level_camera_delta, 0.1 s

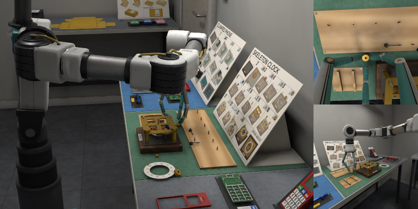R 70 650 1428, 0 100 0, -42 0 -91, 28, tips 0 -20 199, 18 10 199, -18 10 199. Camera 683, 0 38 92, 100 1 0

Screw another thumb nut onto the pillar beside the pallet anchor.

R500501500500500500501t500500500i501500500m500500500
